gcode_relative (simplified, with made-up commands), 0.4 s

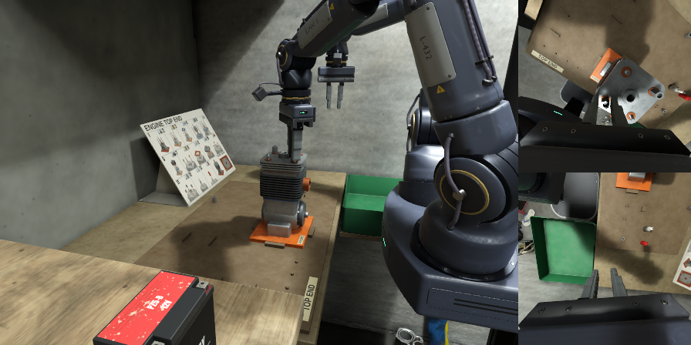R 340 -383 1112, 0 0 -100, 98 20 0, 21. L 395 -17 1036, 0 0 -100, 50 -87 0, 21. Base. Camera 242 742 1242, 29 -91 -31, -95 -30 -1

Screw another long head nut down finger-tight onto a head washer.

T2 G91 G1 X-0.4 Y-0.5 Z0.0 A-0.1 B0.1 C50.1 S21.1
